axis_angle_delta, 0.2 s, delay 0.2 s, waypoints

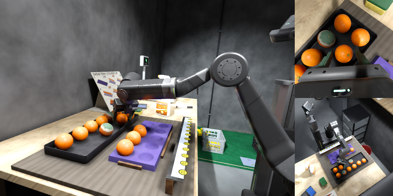R -50 -715 55, -32 -38 -87, -77 64 1, 75. Base. Camera 628 -317 319, -91 -36 -19, -37 93 5

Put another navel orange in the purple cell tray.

position: -0.2 -0.2 -0.3; rotation: 0.07 -0.86 0.51 0.1; gripper: 5.3
base: 0.0 0.0 0.0
